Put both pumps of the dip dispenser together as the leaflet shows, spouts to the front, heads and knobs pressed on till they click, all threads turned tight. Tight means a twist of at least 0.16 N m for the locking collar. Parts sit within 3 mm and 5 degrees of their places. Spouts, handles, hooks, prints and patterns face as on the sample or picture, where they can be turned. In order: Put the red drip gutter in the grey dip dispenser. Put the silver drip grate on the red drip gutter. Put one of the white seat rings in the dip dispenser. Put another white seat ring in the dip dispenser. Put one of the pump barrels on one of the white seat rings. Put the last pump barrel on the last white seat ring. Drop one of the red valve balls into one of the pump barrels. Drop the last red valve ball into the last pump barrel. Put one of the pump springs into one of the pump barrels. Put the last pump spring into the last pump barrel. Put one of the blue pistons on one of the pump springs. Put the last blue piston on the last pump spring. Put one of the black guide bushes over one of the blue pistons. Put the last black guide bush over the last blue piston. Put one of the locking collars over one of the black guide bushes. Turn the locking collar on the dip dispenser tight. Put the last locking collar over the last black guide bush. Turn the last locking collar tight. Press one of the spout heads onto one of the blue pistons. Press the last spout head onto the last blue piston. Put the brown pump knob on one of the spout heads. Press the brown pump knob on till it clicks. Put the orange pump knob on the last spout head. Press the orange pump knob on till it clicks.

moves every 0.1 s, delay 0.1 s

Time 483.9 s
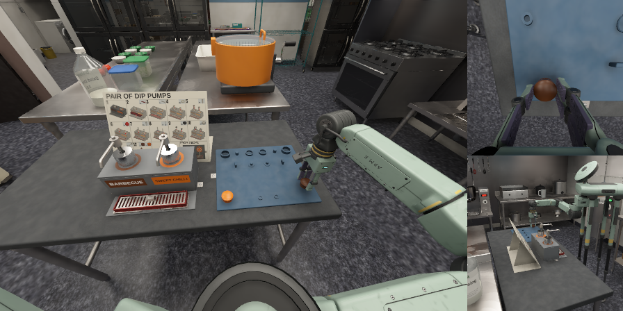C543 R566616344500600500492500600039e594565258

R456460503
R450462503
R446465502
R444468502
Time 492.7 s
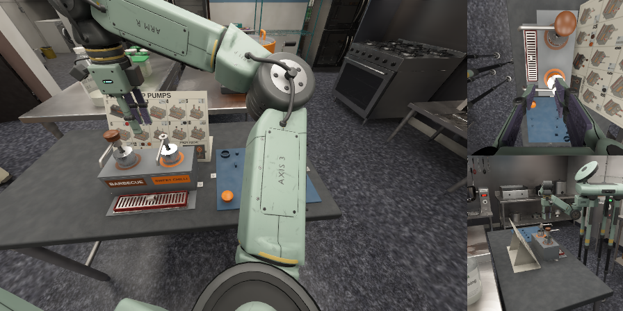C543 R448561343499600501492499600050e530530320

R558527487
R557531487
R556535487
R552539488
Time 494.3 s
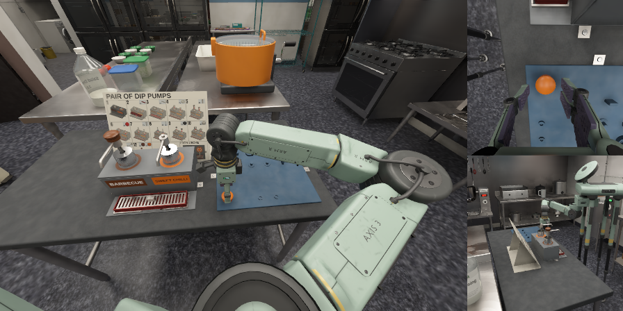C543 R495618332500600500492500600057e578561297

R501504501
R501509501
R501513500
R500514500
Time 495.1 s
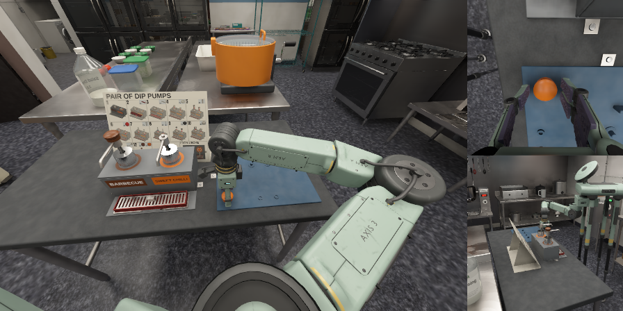C543 R495624332500600500492500600047e579564298

hold
hold
hold
hold
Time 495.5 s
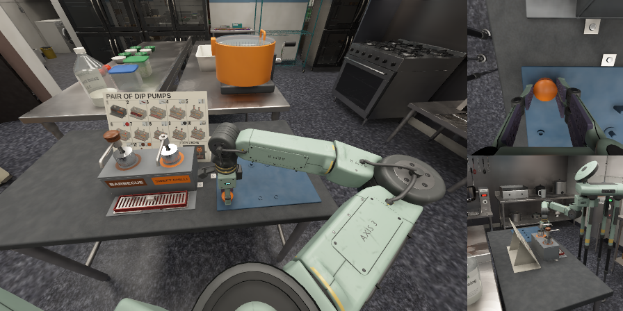C543 R495624332500600500492500600040e579564298

hold
R500499500
R499491500
R498479501500500500490
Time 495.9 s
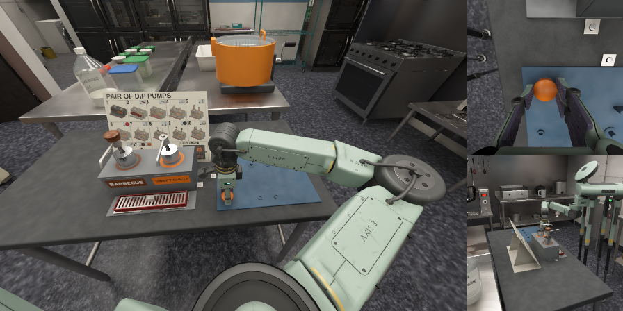C543 R495622332500600500492500600039e578564297

R491462505
R483449508
R475444511
R469444514
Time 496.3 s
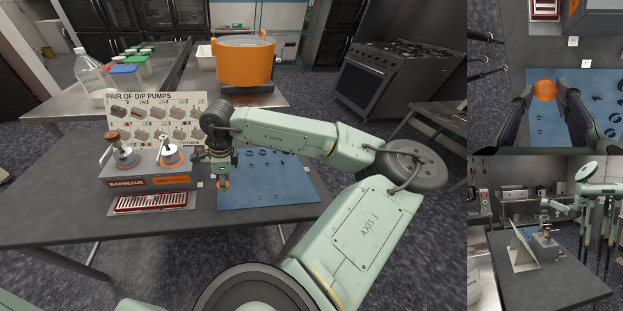C543 R489603335500600500492500600039e572553302

R465445517
R462447517
R460450518
R458451519
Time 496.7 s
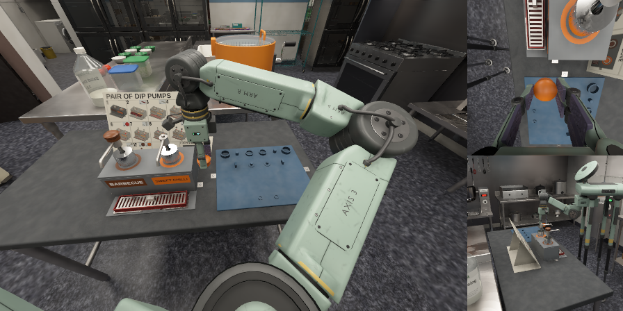C543 R471578343500600499492501600039e556540312

R457453520
R456455521
R456460521
R458466519
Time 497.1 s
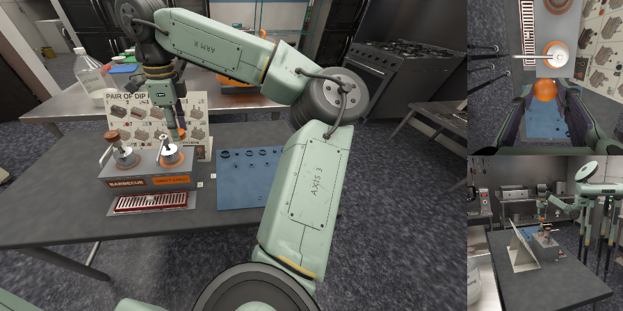C543 R456562351500600499492501600039e534530318

R467479515
R479493510
R490504506
R497508503
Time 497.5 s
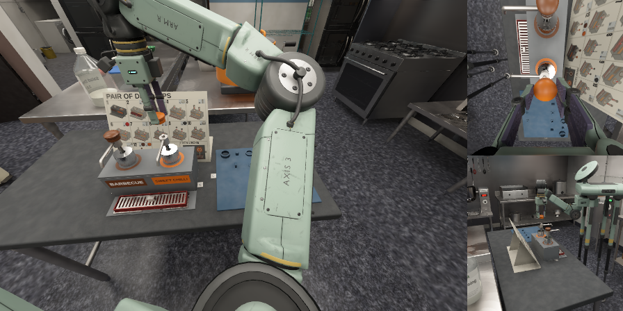C543 R445558356500600500492500600039e522528321

R500506501
R500503500
hold
hold
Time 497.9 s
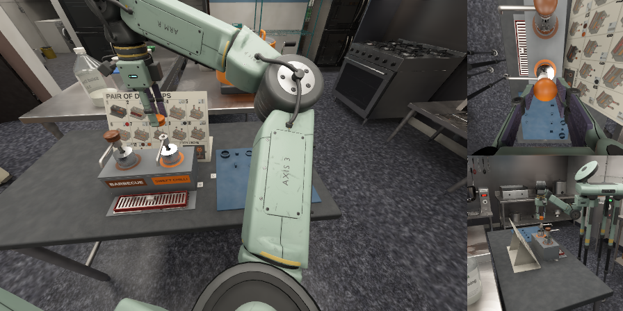C543 R445559356500600500492500600039e523529321

R500507499
R500513498
R500519497
R500520496
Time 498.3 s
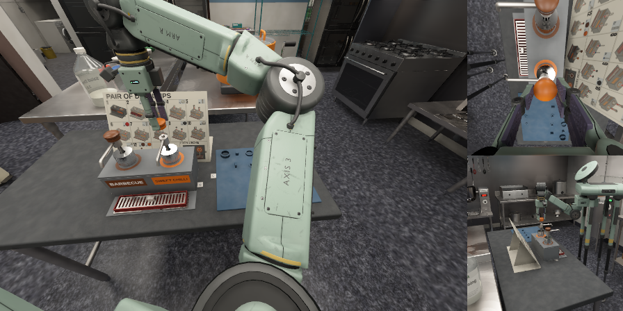C543 R445564355500600500492500600039e524531322

R501516497
R500509499
R500507500
R500506500
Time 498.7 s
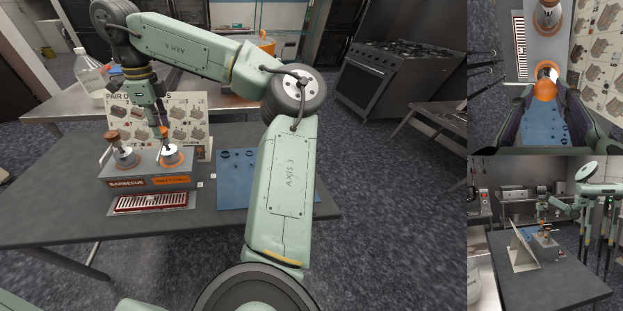C543 R445569354500600500492500600039e526533322

R500505500
hold
hold
R500497500
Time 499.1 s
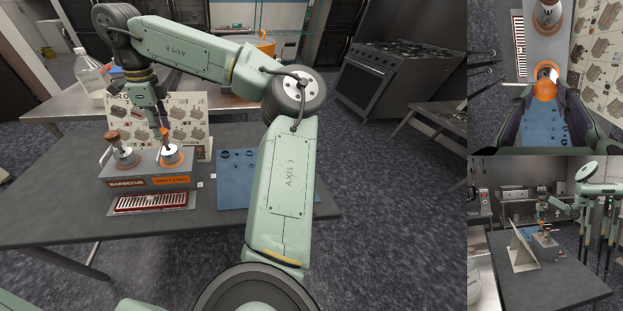C543 R445570354500600500492500600039e526533322

R500490499
R499486500
R500484500
R500484500
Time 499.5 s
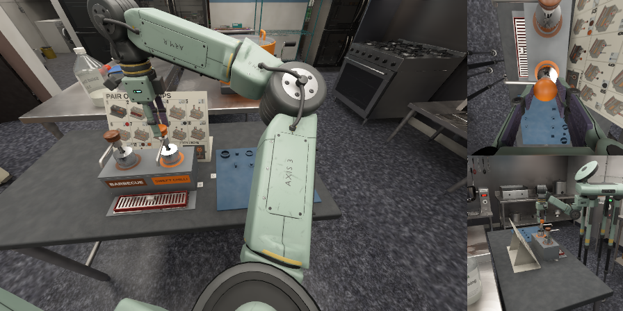C543 R445565354500600500492500600039e525531322

R500484500
R500486500
R500490500
R500494500
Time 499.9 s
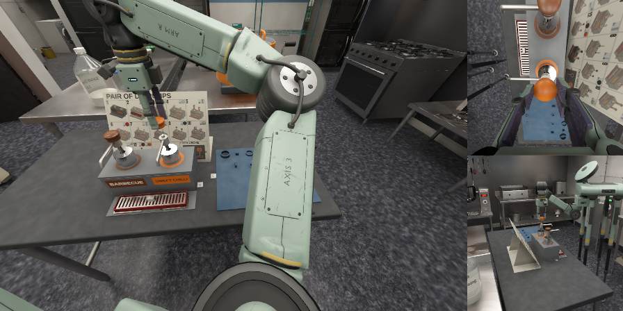C543 R445559354500600500492500600039e523529321

hold
hold
hold
R500507500
R500514500
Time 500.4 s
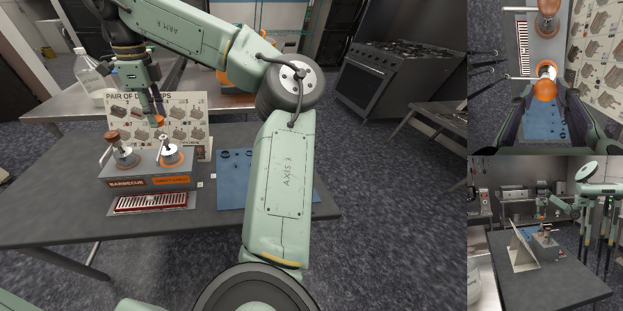C543 R445559354500600500492500600039e523529321

R500520500
R500521500
R500517500
R500511500
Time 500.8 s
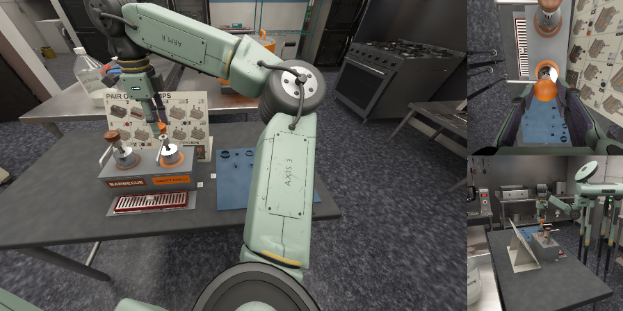C543 R445567354500600500492500600039e526532322

R500507500
R500506500
hold
hold
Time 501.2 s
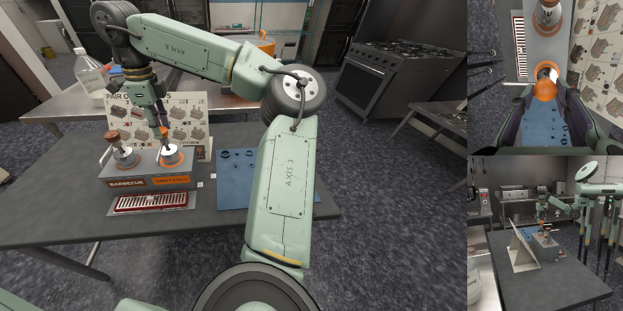C543 R445569354500600501492499600039e526533323

R500500500
R500495500
R500489500
R500485499
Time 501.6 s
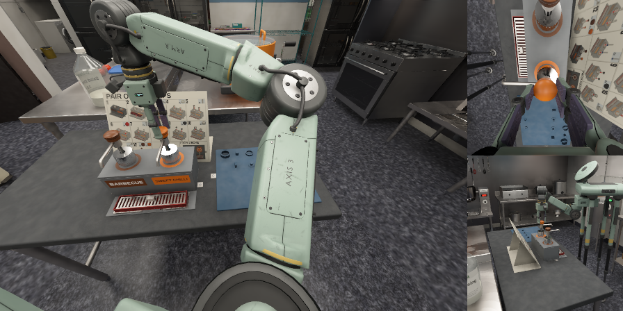C543 R445567354500600500492500600039e526532322

R500484500
R500485500
R500486500
R500489500
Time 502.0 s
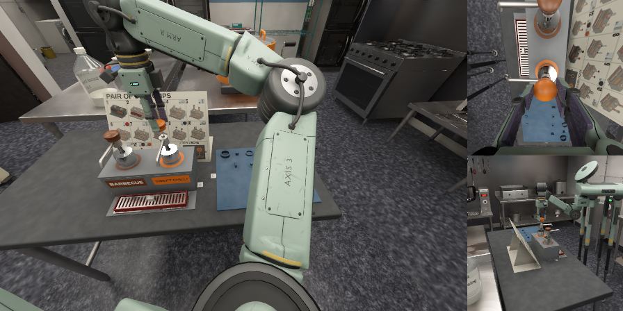C543 R445561354500600500492500600039e524529321

R500493500
hold
hold
hold
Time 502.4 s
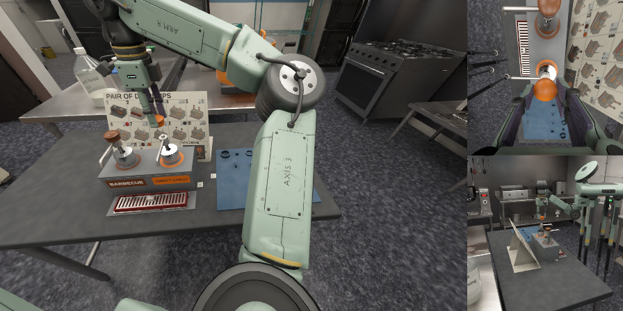C543 R445558354500600500492500600039e523529321

R499507500
R499515500
R500521501
R500521501
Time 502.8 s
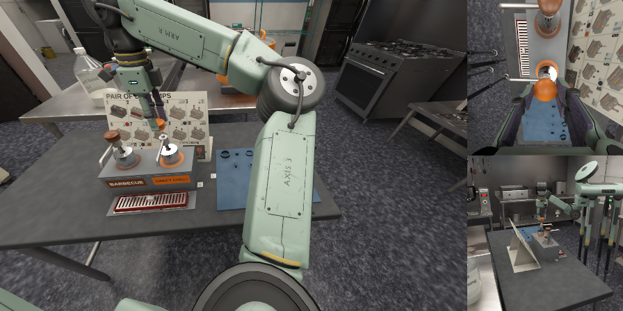C543 R445564354500600500492500600039e524531322

R500516500
R500510500
R500507500
R500506500
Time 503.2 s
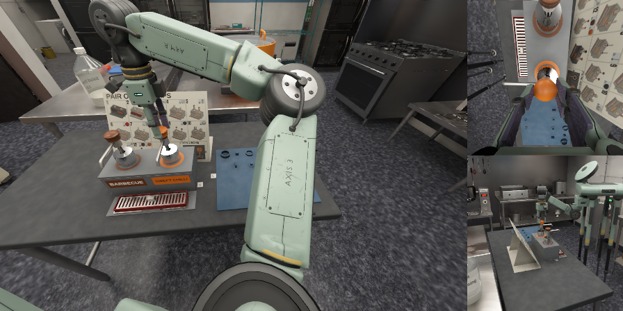C543 R445568354500600500492500600039e526533323

R500506500
hold
hold
R500501500
R500496500
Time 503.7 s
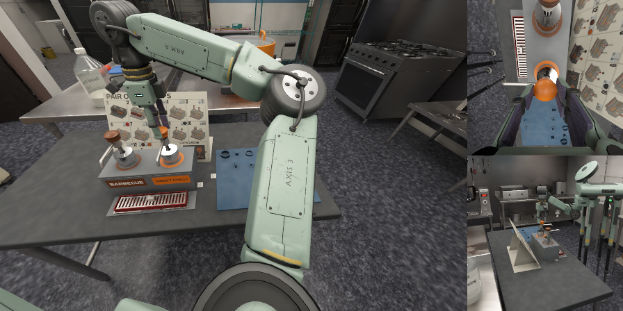C543 R445568354500600500492500600039e526533323

R499490500
R499485499
R500484500
R500485500
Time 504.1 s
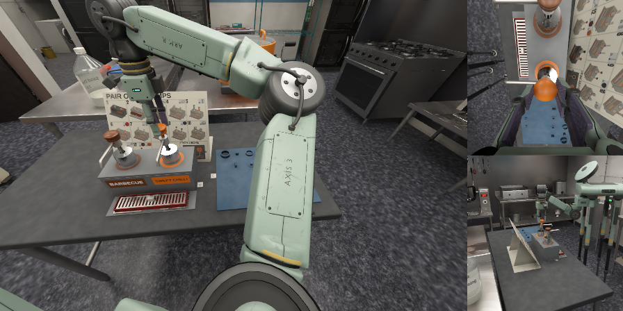C543 R445564354500600500492500600039e524531322

R500486500
R500489500
R500493500
hold
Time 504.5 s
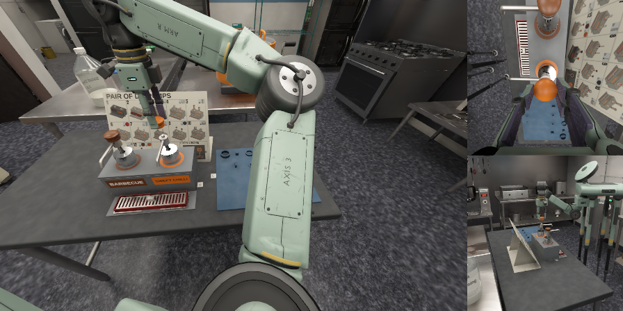C543 R445559354500600500492500600039e523529321

hold
hold
R500507500
R501515500
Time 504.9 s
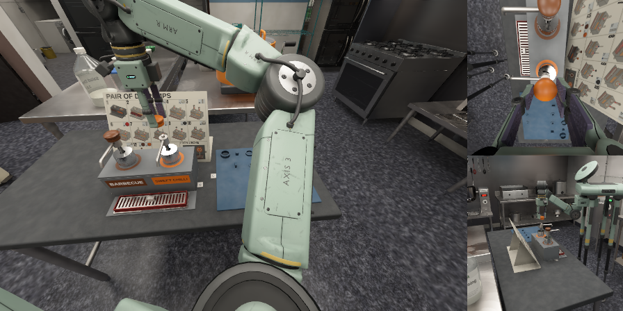C543 R445559354500600500492500600039e523529321

R501520501
R501520501
R501516501
R501511500
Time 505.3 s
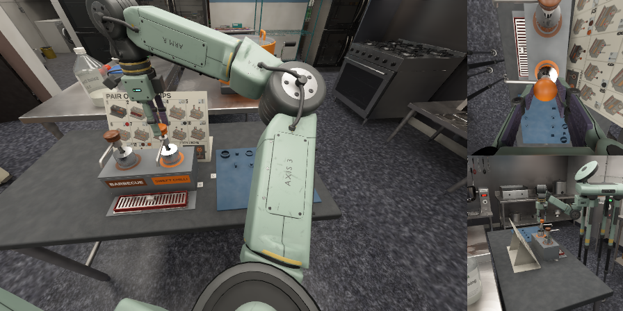C543 R446568354500600500492500600039e526532322

R500507500
R500506500
hold
hold
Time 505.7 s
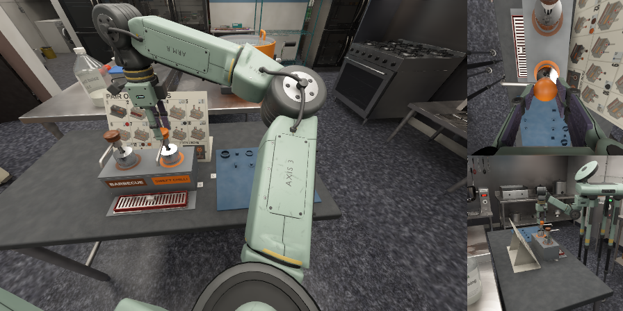C543 R446570354500600500492500600039e527533323

hold
R499500502
R499500504500500500510
R500501504
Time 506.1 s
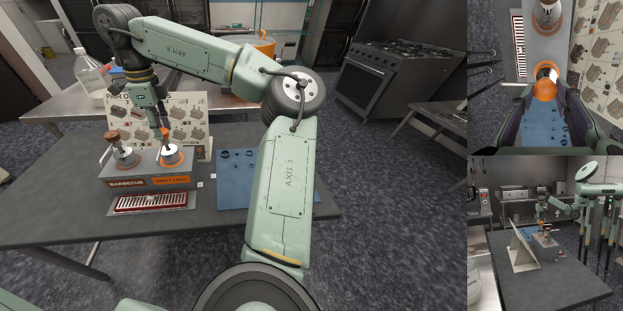C543 R445570355500600500492500600040e526534323

hold
hold
R500499500
R500495500
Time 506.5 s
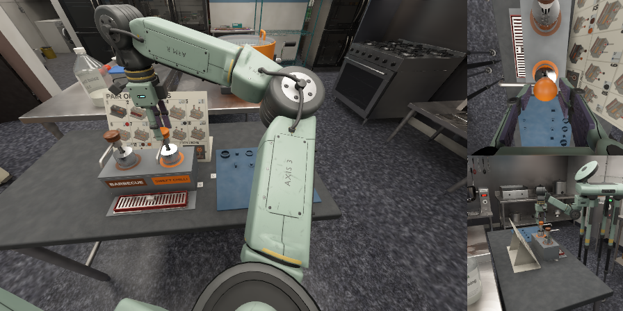C543 R446570356500600500492500600049e526534323

R500491500
R500490500
R500491499
hold
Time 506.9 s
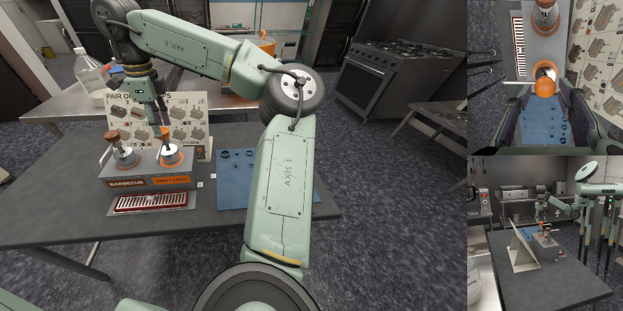C543 R446566356500600500492500600049e525532322

R500498500
hold
R500500500500500500460
R500500500500500500460
R500500500500500500460
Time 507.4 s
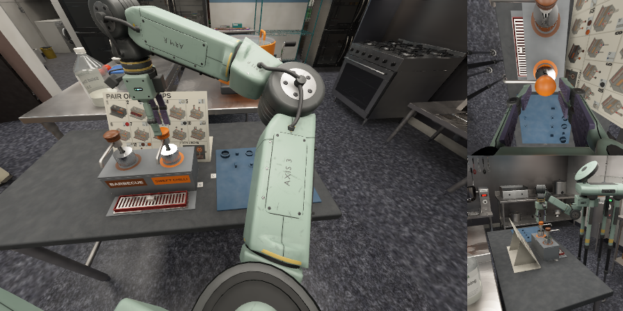C543 R446566355500600500492500600046e525532322

R500500500500500500460
R500500500500500500462
hold
hold
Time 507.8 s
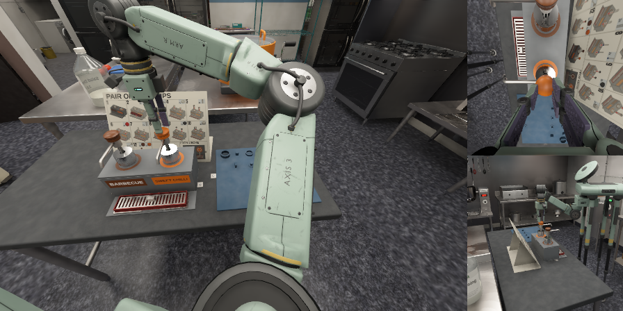C543 R446566355500600500492500600017e525532322

hold
hold
hold
R500503500
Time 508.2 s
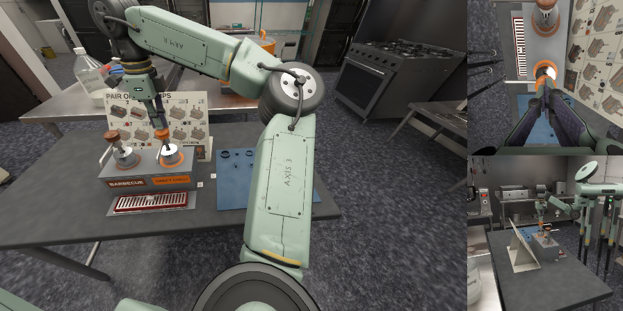C543 R446566356500600500492500600000e525532322

R500507500
R500510500
R500512500
R500516500
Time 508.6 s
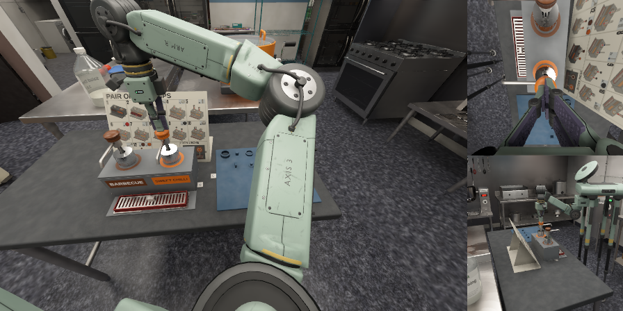C543 R445567356500600500492500600000e526533323

R500520501
R500521502
R500521502
hold
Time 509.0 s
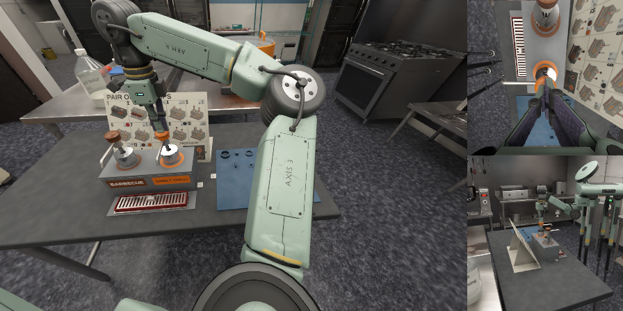C543 R445568356499600502492498600000e526533323

hold
R500512502
R500502501498500499540
R496487496499498499540
R491473486499496500540
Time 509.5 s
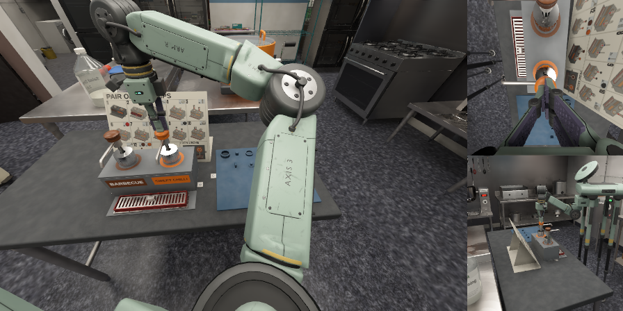C543 R445567355500600500492500600004e525532322

R481471468500491500540e484490498
R473482456500487500540e480500504
R469493452500486500540e479503505
R472500456500488500540
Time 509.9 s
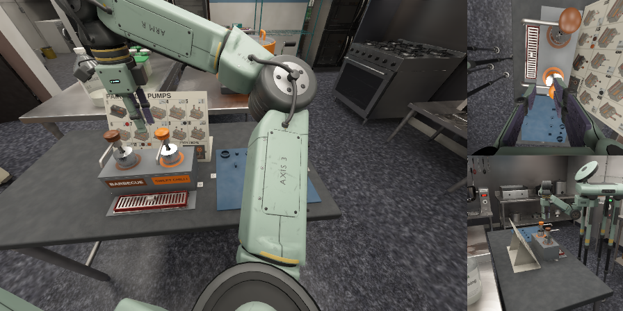C543 R436557341500600500478500597041e517530323

R481504468500491500540
R489506481499494500540
R495505492499498500540
R498502497499500500540
